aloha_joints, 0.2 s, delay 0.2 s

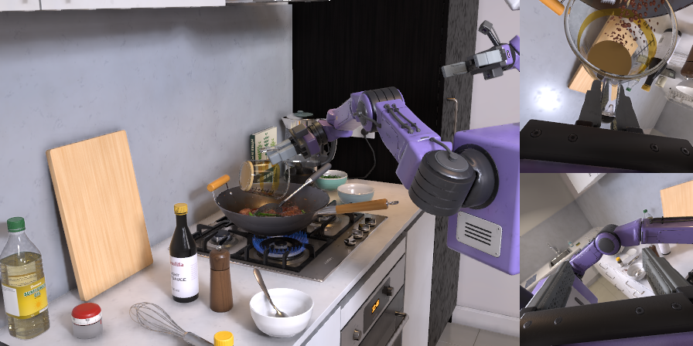R joints 155 73 54 121 25 -59 148, 365 -97 545, -5 99 -9, 95 2 -33, 94. L joints 115 -13 13 45 75 101 -84, 702 245 294, 29 87 -40, -94 18 -28, 17. Torso joints 840. Camera -728 1052 700, 85 -46 -27, -48 -88 -2
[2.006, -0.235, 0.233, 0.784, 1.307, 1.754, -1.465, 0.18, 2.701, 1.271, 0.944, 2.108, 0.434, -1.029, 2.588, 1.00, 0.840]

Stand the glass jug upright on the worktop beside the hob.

[2.014, -0.214, 0.249, 0.773, 1.332, 1.779, -1.470, 0.00, 2.704, 1.274, 0.944, 2.112, 0.432, -1.028, 2.590, 1.00, 0.840]
